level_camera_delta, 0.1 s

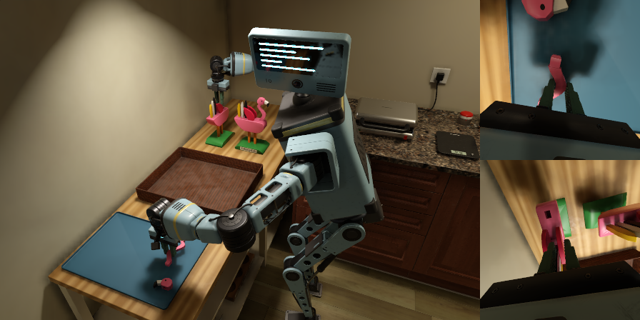R -137 764 1694, 1 100 1, 90 -1 -44, 17. L -293 972 834, 0 100 3, -92 -2 38, 21. Base. Camera 1010, -2 56 83, 100 3 0

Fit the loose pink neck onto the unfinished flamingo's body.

R501463500500500500500 L504470516509496499479
